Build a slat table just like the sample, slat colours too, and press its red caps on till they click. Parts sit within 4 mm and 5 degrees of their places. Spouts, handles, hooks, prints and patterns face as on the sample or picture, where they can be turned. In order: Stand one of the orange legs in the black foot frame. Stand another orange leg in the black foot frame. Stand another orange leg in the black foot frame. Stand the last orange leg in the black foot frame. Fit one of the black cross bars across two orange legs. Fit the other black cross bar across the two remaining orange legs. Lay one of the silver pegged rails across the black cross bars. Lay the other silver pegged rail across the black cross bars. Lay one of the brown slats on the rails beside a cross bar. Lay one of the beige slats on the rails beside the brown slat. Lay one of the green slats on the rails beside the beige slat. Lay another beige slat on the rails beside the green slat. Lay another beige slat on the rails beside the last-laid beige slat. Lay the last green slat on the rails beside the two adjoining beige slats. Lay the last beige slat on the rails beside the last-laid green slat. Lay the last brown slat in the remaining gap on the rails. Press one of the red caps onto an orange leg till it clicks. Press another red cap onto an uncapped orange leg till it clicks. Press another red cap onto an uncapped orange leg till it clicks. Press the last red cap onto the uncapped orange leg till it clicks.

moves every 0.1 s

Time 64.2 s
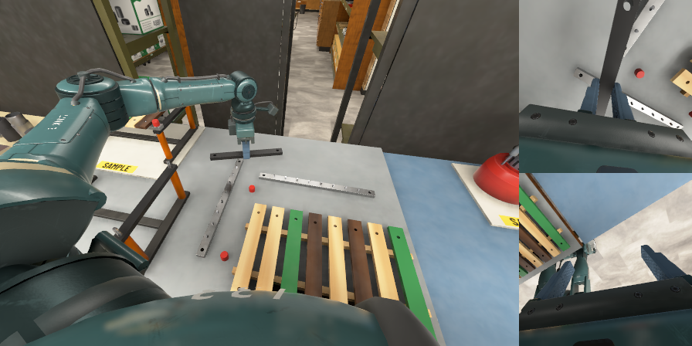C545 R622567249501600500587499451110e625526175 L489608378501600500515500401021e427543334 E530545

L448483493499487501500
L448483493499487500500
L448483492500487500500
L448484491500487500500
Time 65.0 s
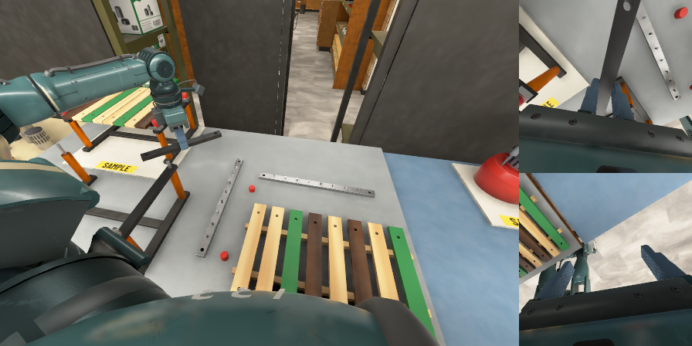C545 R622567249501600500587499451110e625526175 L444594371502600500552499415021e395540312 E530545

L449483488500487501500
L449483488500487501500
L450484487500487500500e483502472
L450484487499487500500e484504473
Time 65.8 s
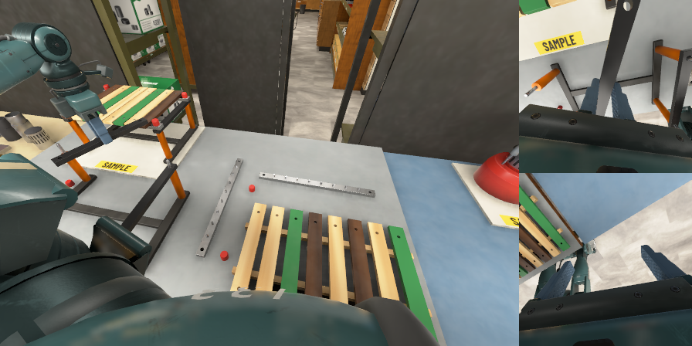C545 R622567249501600500587499451110e624526175 L399581359502600500581499442021e381541287 E530545

L448502483500486501500
L448503482500486501500
L448503482500486500500e496505483
L449503482500486500500
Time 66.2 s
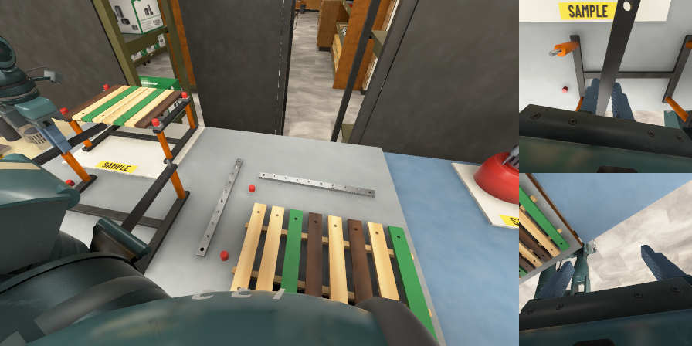C545 R622567249501600500587499451110e624526175 L377583352501600501592499461021e379543278 E530545

L450504481500487500500
L455504482499489501500
L462504485499490501500
L476507491500493501500
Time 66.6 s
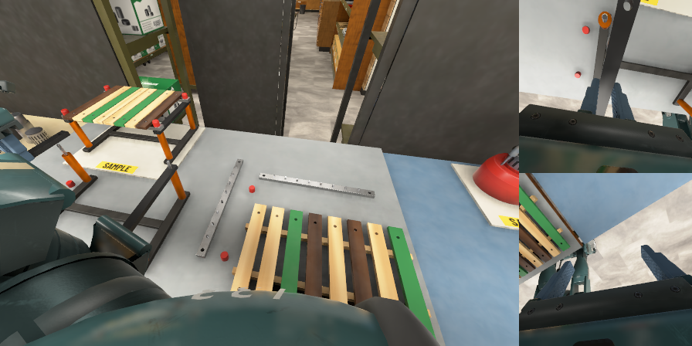C545 R622568249501600500587499451110e625526175 L357585345501600500597499477021e378543273 E530545

L488511496
L496508499500499500500
hold
hold
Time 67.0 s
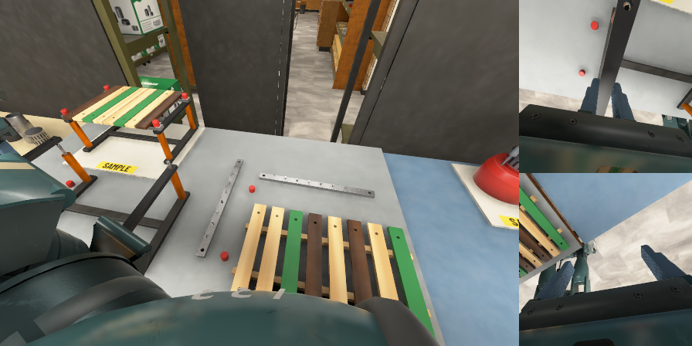C545 R622568249501600500587499451110e625526175 L354588343501600500598499480021e378544272 E530545

hold
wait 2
L501501500
L501502500
L500503500
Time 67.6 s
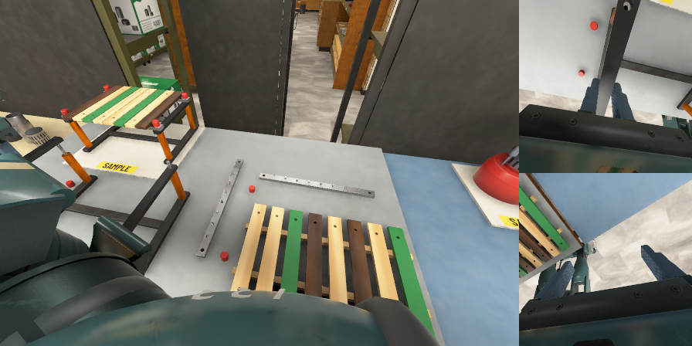C545 R622568249501600500587499451110e625526175 L354589343501600500598499480021e378544272 E530545

L500505500
L500506500
L500505500
L500505500
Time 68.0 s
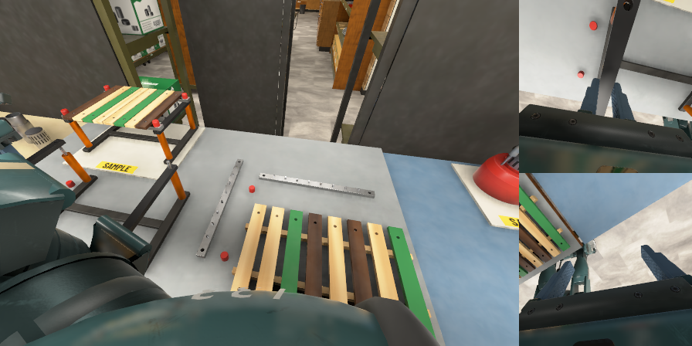C545 R622568249501600500587499451110e625526175 L354591343501600500598499480021e378544272 E530545

L500506500
L500506500
L500505500
L500505500
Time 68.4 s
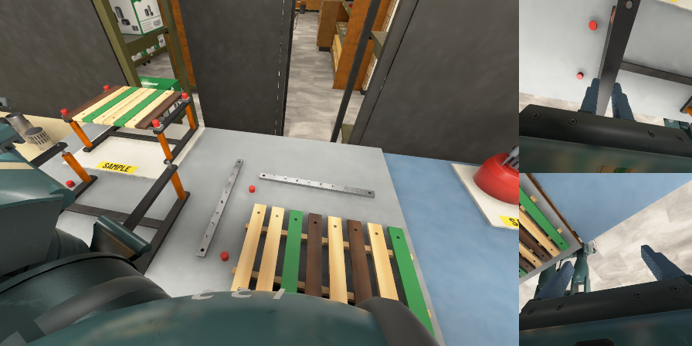C545 R622568249501600500587499451110e625526175 L354594343501600500598499480021e378544272 E530545

L500505500
L500505500
L500505500
L500506500
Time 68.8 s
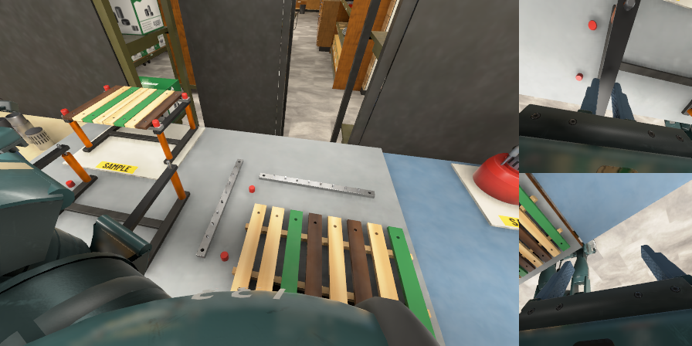C545 R622568249501600500587499451110e625526175 L354596344501600500598499480021e378545272 E530545

L500506500
L500505499
L500505500
L501504500
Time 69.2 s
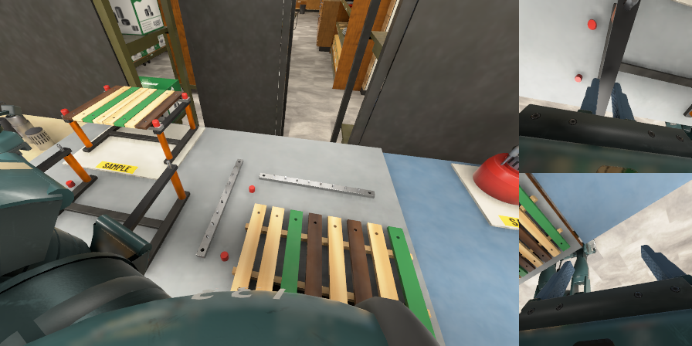C545 R622568249501600500587499451110e625526175 L354598343501600500598499481021e378545272 E530545

hold
L500500500
hold
L500500500
L500500500500500500511
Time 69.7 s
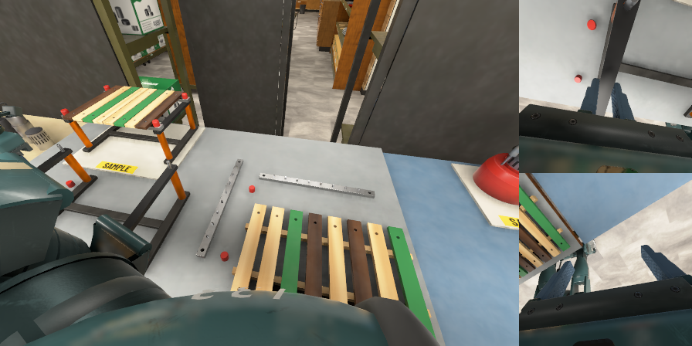C545 R622568249501600500587499451110e625526175 L354599343501600500598499480021e378545272 E530545

hold
hold
hold
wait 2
L500491500500500500505
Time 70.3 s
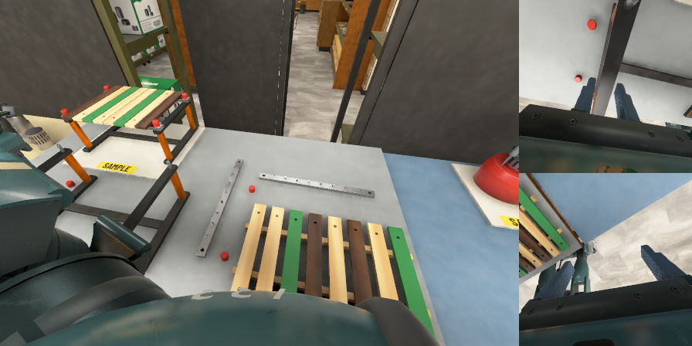C545 R622568249501600500587499451110e625526175 L354598343501600500598499481032e378545272 E530545

L503482501500501500500
L516482505500505500500e500501502
L531486511500509500500
L542492515500512500500
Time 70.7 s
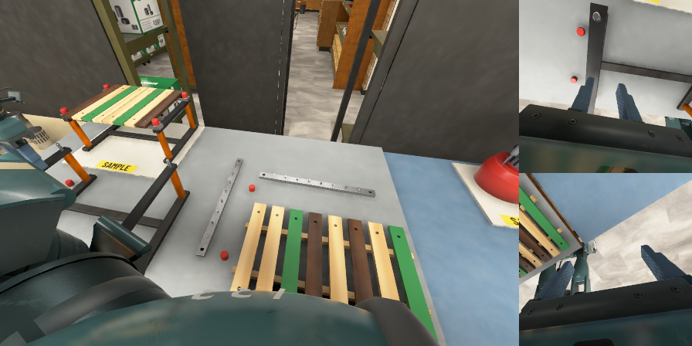C545 R622567249501600500587499451110e624526175 L363590347501600500596499471037e378544272 E530545

L548498516500514500500
L550501515500514500500
L550500516500514500500
L551500515500514500500
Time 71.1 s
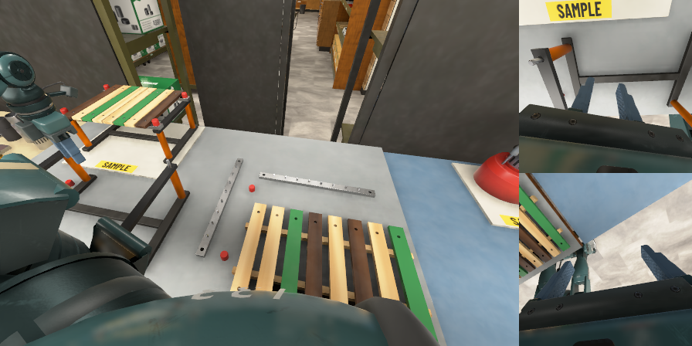C545 R622567249501600500587499451110e624526175 L385590353500600500588500452037e379543277 E530545

L551501514500514499500
L551501514500515499500
L551500513500515500500
L551500512500515500500
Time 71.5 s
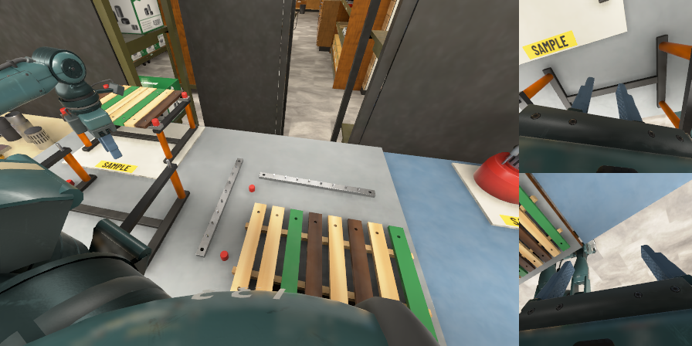C545 R622567249501600500587499451110e624526175 L407591359500600500575500434037e381541286 E530545

L552500512500514499500
L551500511500514499500
L551500510500515500500
L552500510500515500500
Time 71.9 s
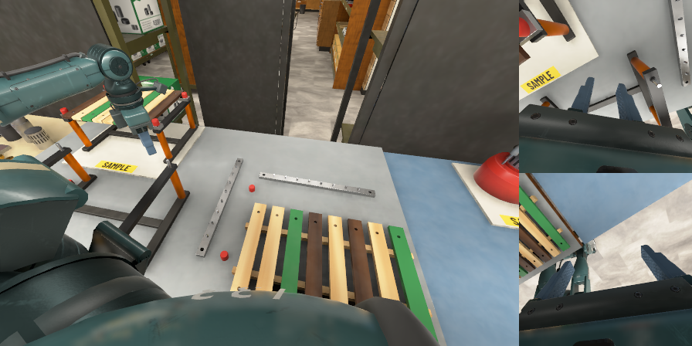C545 R622567249501600500587499451110e624526175 L429591363500600500559499419037e387540299 E530545

L552500509500514499500
L551502508500514499500
Re500500500 L552504508500514500500e525494530
L552507507501514500500
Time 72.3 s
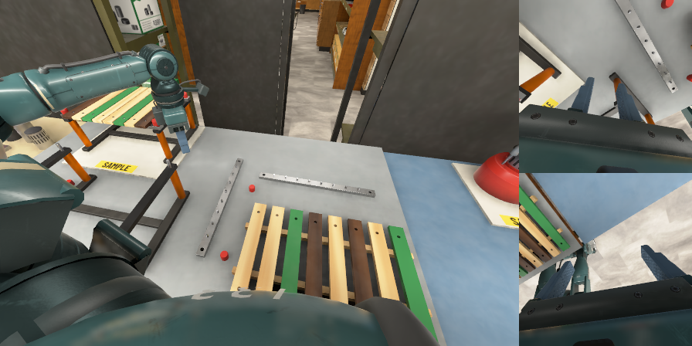C545 R622567249501600500587499451110e624526175 L452592367500600499540499409037e396538313 E530545

L551508507501514499500
L551512505500515499500
L550512505500514500500
L551512505500514500500
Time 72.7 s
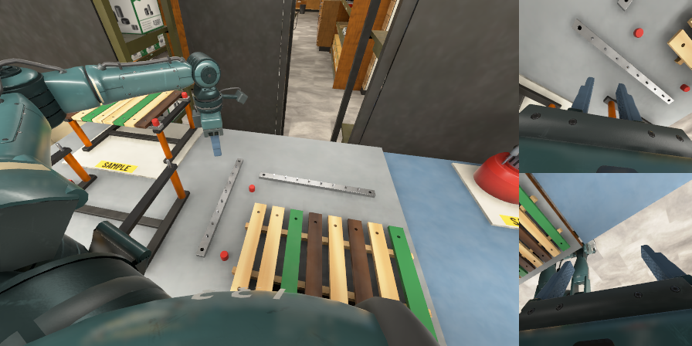C545 R622567249501600500587499451110e624526175 L474597369501600499520499402037e410538325 E530545

L551511504500514500500
L551511503500514500500e540501520
L551511503500514500500e542501518
L550510502500514499500e543502515
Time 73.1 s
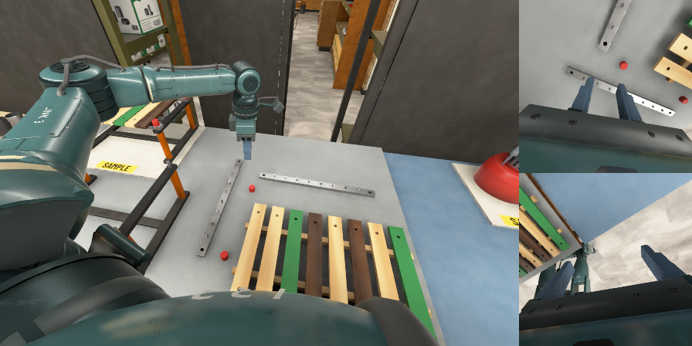C545 R622567249501600500587499451110e624526175 L496602371500600499499499400037e427539334 E530545

L549511501500514499500
L544510501501512500500
L537508500501510500500
L528506500500507500500
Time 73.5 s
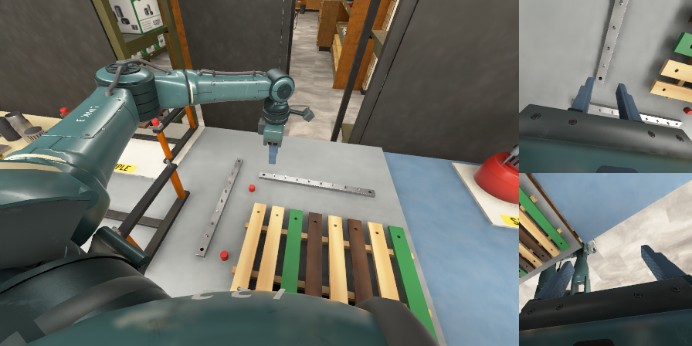C545 R622567249501600500587499451110e624526175 L514606371500600499482499402037e445541338 E530545

L519504500500505499500
L510502500
hold
hold
hold
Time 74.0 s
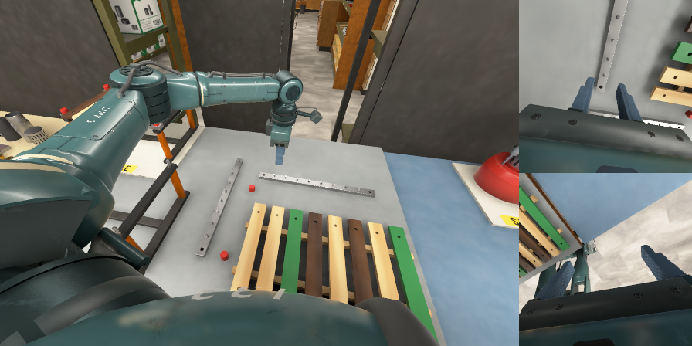C545 R622567249501600500587499451110e624526175 L517606371501600499479499402037e449542339 E530545

L508505498
L517510496
L528515494
L536519493e535508498
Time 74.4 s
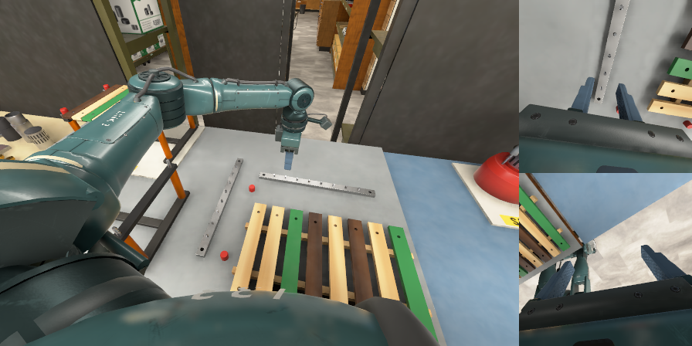C545 R622567249501600500587499451110e625526175 L526611369501600499479499402037e456544339 E530545

L539522491e539508496
L538522491e538511493
L535520492
L529519493
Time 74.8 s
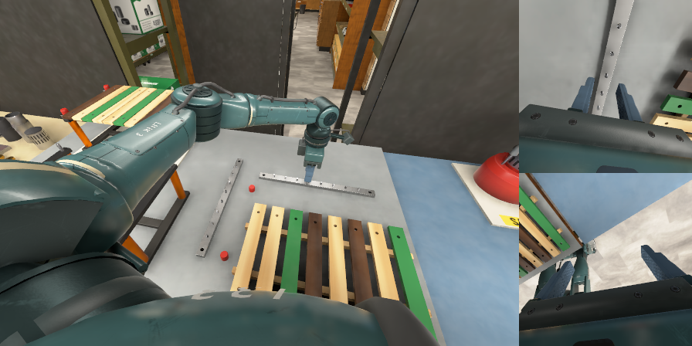C545 R622567249501600500587499451110e624526175 L542621366501600499479499402037e473549336 E530545

L520519495
L512518497
L505516499
L502512500
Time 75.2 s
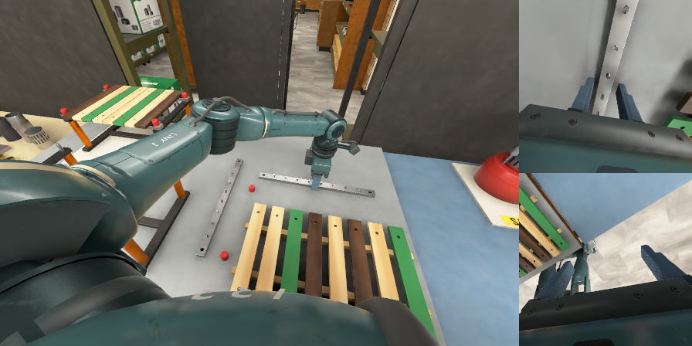C545 R622567249501600500587499451110e624526175 L547628365501600499479499402037e480554333 E530545

L500506500
L500502500
hold
hold
L500500500500500500463
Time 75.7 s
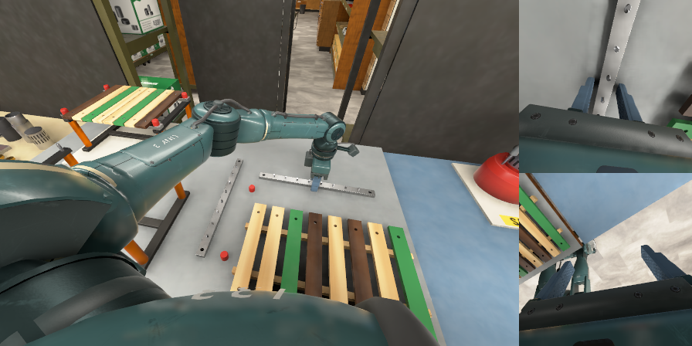C545 R622567249501600500587499451110e624526175 L547629365501600499479499402036e480555333 E530545

hold
hold
hold
hold
hold
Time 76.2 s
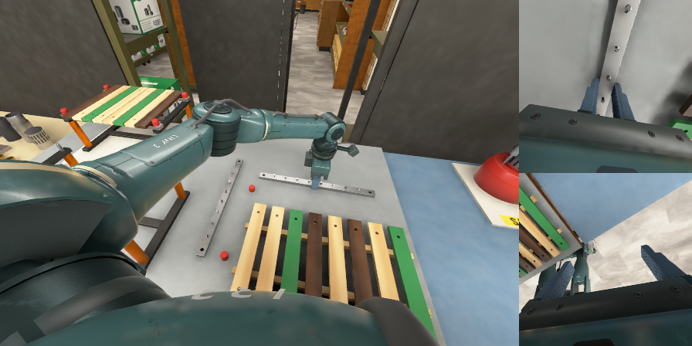C545 R622567249501600500587499451110e624526175 L547629365501600499479499402021e480555333 E530545

L500491500
L498481500
L488474502
L475473504
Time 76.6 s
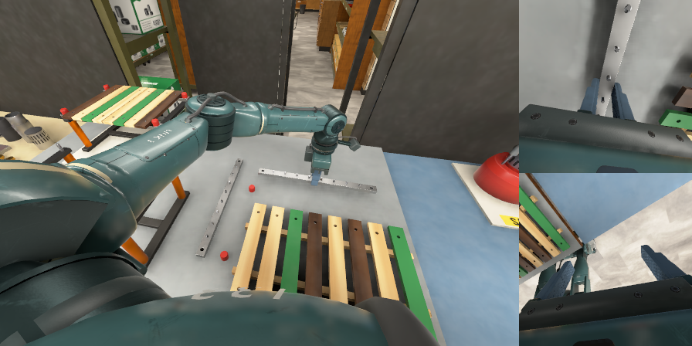C545 R622567249501600500587499451110e624526175 L544622365501600499479500402021e476551335 E530545

L462477506e458483512
L454482507e453484510
L449485507
L449485505
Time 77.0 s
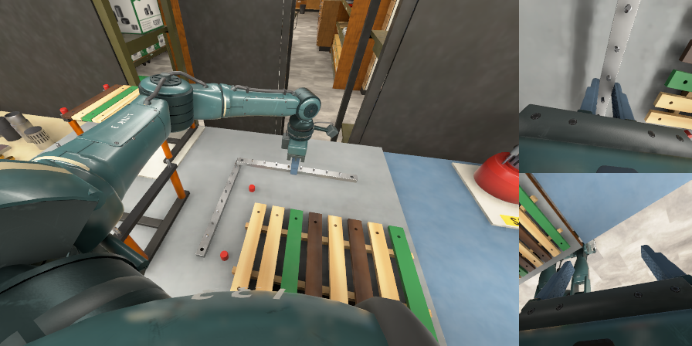C545 R622567249501600500587499451110e624526175 L526614367501600499479500402021e457545339 E530545

L450485505
L451485504
L450485503e455489493
L449485503
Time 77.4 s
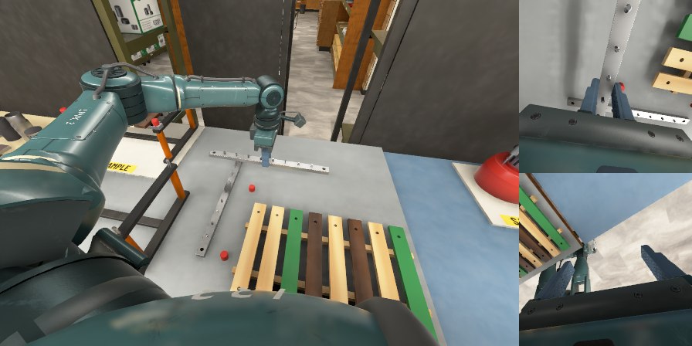C545 R622567249501600500587499451110e624525175 L504607369501600499479500402021e436541337 E530545

L449485502500499500500
L450485501
L450485500
L450484499
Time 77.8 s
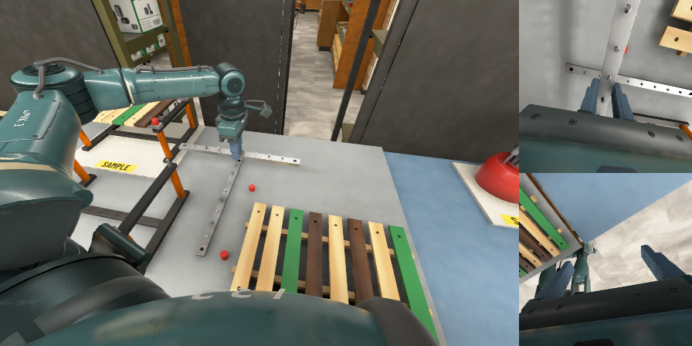C545 R622566249501600500587499451110e624525175 L482601369502600500479500402021e418539330 E530545

L449485498
L450485498e468495477
L450485497
L451485496
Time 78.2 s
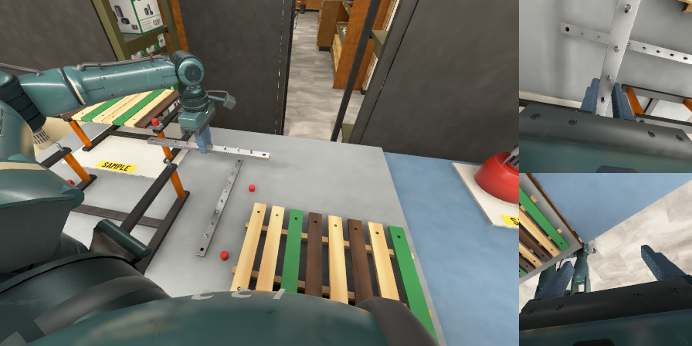C545 R622567249501600500587499451110e624526175 L461595368502600500479500402021e402538319 E530545

L450486495
L449485495
L450485494
L451485493500499501500
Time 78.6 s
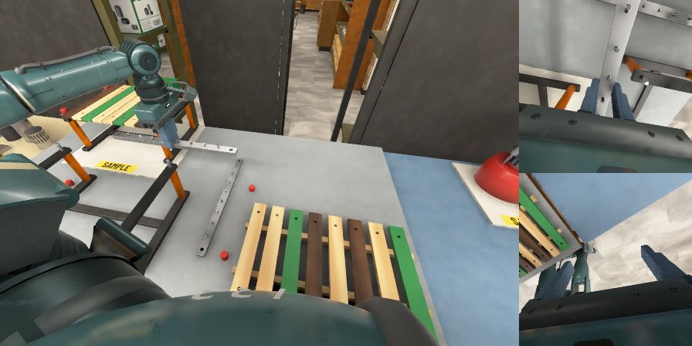C545 R622567249501600500587499451110e625526175 L439588366502600500479500402021e391539307 E530545

L450487492
L450489492
L450493491
L451497490
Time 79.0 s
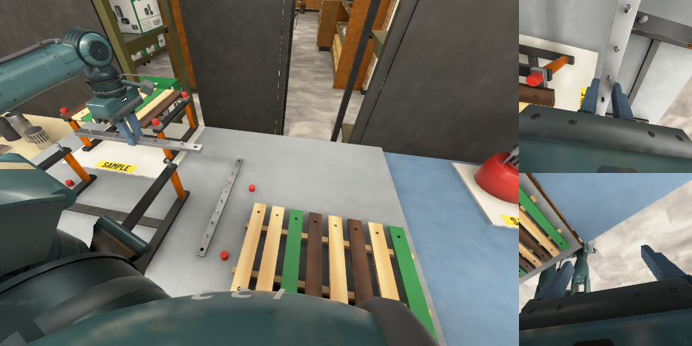C545 R622567249501600500587499451110e624526175 L417584363502600500480501402021e384540295 E530545

L456500490
L463501492e494505483
L477506495e496505489
L490510498e498503494
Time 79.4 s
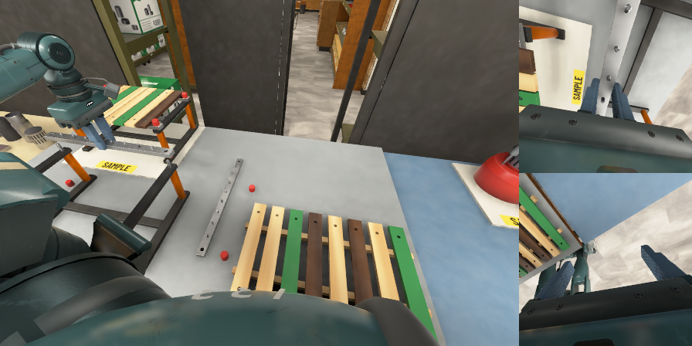C545 R622567249501600500587499451110e625526175 L402585359502600500480501402021e381542287 E530545

L496507499
L499502500
hold
hold
hold
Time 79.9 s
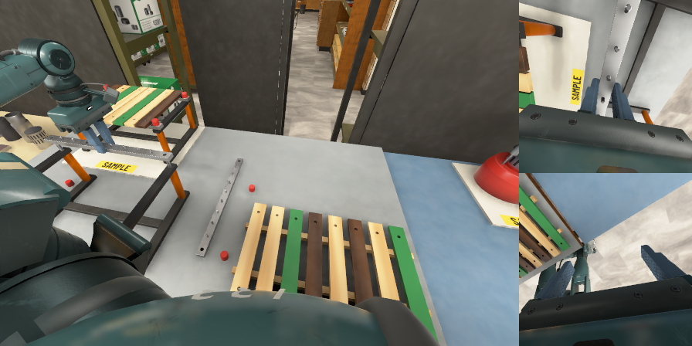C545 R622567249501600500587499451110e624526175 L401587359501600500480501402021e381542286 E530545

hold
L500500500
L500502500500499500500
L500504499
L500505499
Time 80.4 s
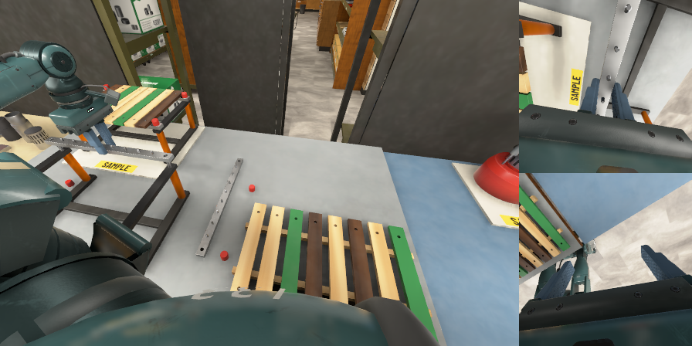C545 R622567249501600500587499451110e624526175 L401588359501600500481500402021e381542286 E530545

L500505500
L500505500
L501505500
L501506500
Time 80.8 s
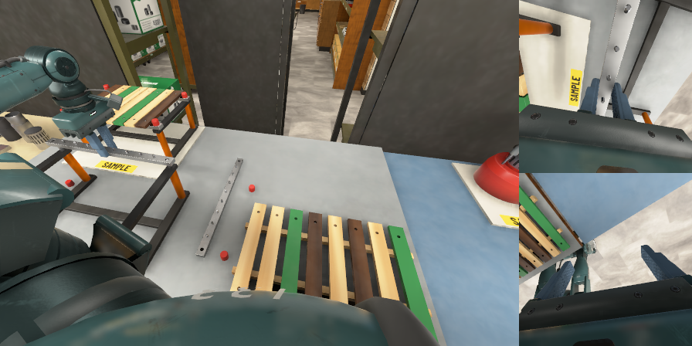C545 R622567249501600500587499451110e624526175 L401590359500600501481501402021e381542286 E530545

L500506500
L500506500
L500506500
L500500500500500500500
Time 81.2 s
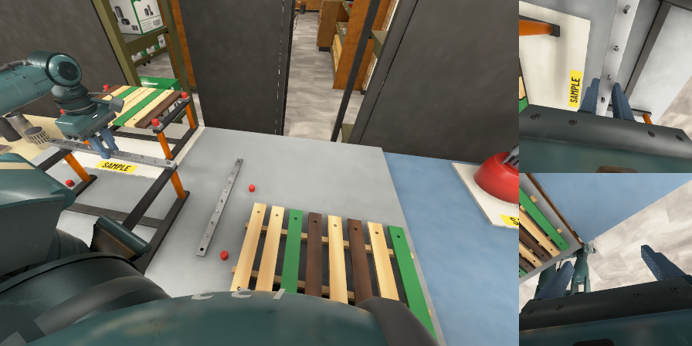C545 R622567249501600500587500451110e624526175 L401592359500600501481501402021e381542286 E530545

L500500500499500499500
hold
L500500500
hold
hold
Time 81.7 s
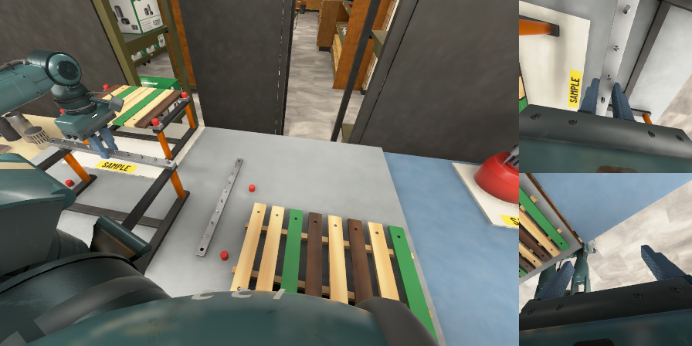C545 R622567249501600500587499451110e624526175 L401592359501600500481500402021e381542286 E530545

L500497500500500498500
L500494500500500496500
L500491500499500496500
L500490500499500496500
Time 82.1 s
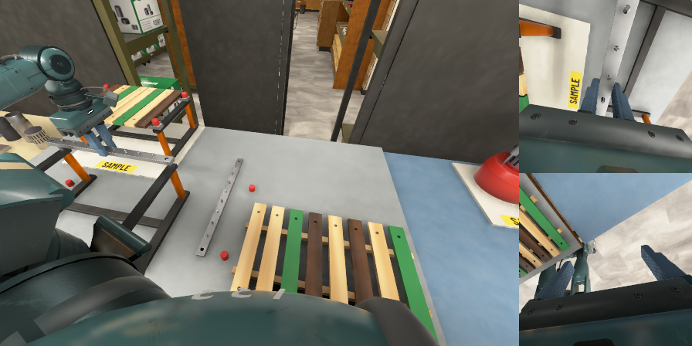C545 R622567249501600500587499451110e624526175 L401589359505600499481500402021e381542286 E530545

L501491500
L500494500500500498500
L500497500
hold
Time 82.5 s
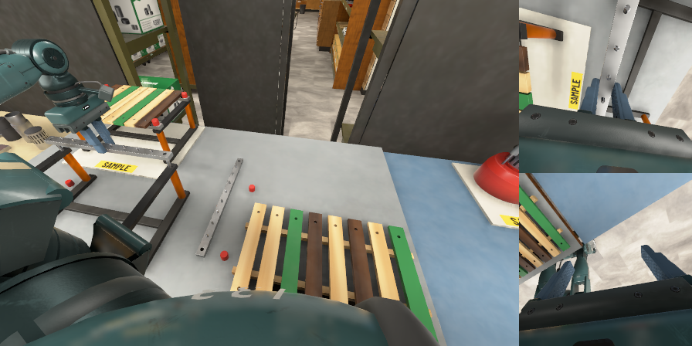C545 R622567249501600500587499451110e624526175 L401587359508600499481501402021e381542286 E530545

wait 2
L500501500
L500503500
L500504499
L500505499
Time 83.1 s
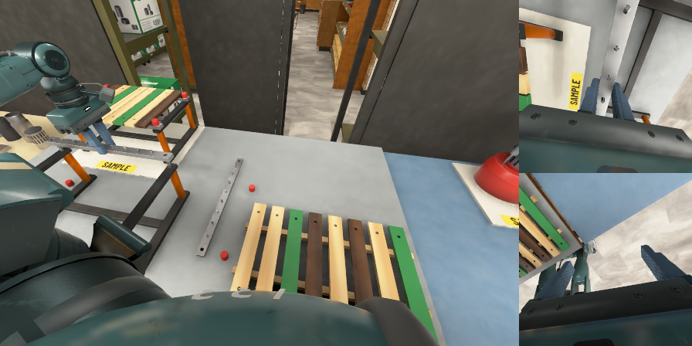C545 R622567249501600500587499451110e624526175 L401588359508600499481501402021e381542286 E530545

L500505500
L500505500
L500505500
L500506500
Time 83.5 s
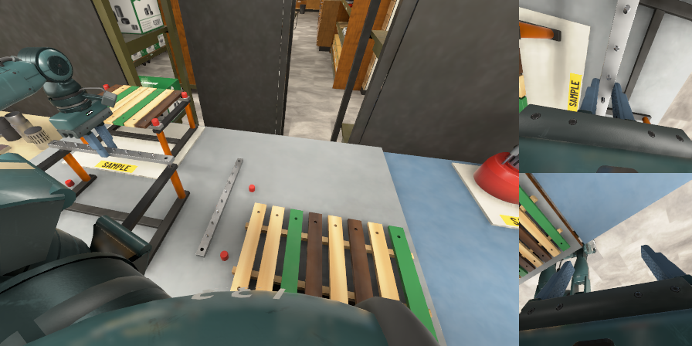C545 R622567249501600500587499451110e624526175 L401591359508600499481501402021e381542286 E530545

L500505500
L500505500
L500505500
L500505500
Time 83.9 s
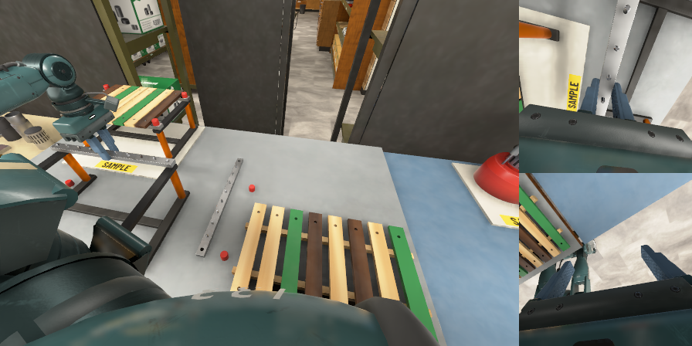C545 R622567249501600500587499451110e624526175 L401593359508600499481501402021e381542286 E530545

L500505500
hold
hold
hold
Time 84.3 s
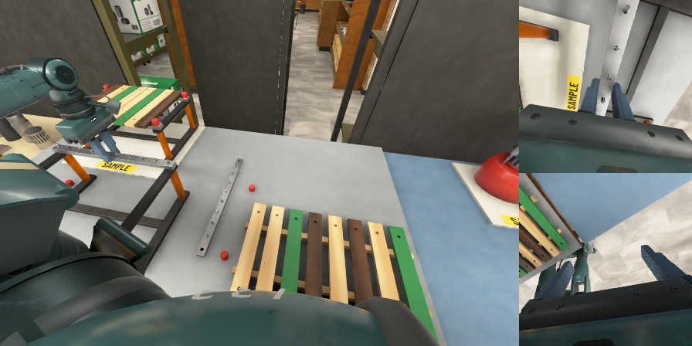C545 R622567249501600500587499451110e624526175 L401595359508600499481501402021e381542286 E530545

L500500500499500500511
hold
hold
hold
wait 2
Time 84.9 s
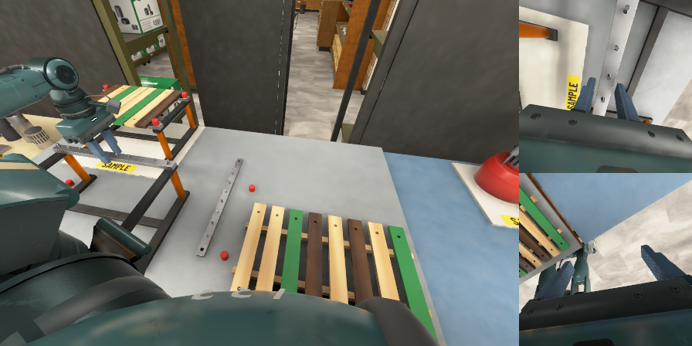C545 R622567249501600500587499451110e624526175 L401595359508600498481500402032e381542286 E530545

L500494500
L500487500
L500481500
L500478500
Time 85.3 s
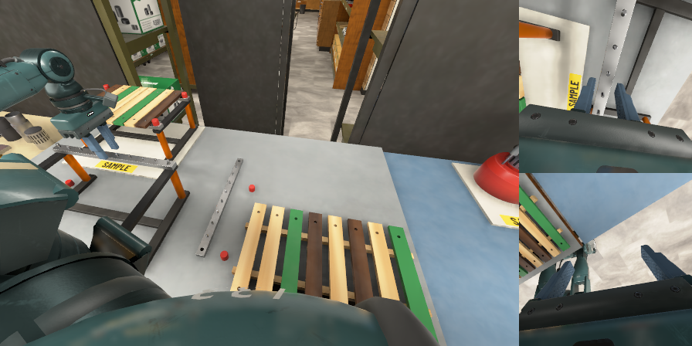C545 R622567249501600500587499451110e624526175 L401590359508600499481500402032e381542286 E530545

L500481500
L500488500
L500494500
hold
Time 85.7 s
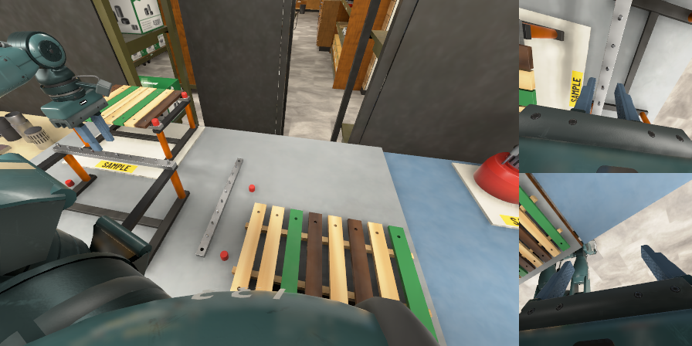C545 R622567249501600500587499451110e624526175 L401584359508600498481500402032e381541287 E530545

hold
hold
B499498500
B496491501
B492483503
